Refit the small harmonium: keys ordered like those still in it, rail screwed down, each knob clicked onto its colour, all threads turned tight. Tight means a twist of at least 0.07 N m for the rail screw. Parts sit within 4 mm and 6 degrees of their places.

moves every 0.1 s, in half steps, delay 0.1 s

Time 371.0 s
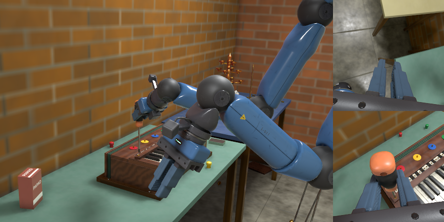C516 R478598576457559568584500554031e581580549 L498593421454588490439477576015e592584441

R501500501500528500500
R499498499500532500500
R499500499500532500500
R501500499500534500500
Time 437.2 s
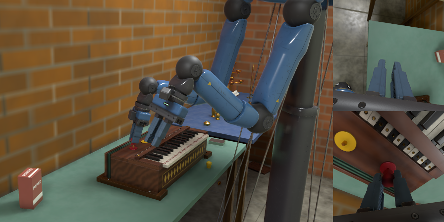C516 R472633603477597491537500407022e556587643 L493593492458588479422477558015e577584535

R500512500
R500510500
R500508500
R501506501
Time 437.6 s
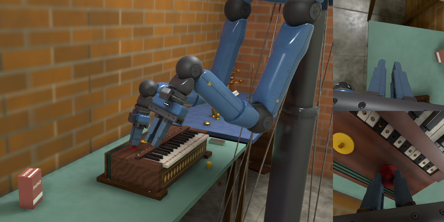C516 R472636603477597491537500407022e556587643 L493593492458588479422477558015e577584535

hold
hold
R500508500
R500512500
R500518500
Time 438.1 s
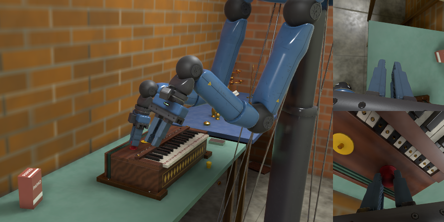C516 R472636603477597491537500407022e556587643 L493593492458588479422477558015e577584535

R499522499
R500524500
hold
L493502499
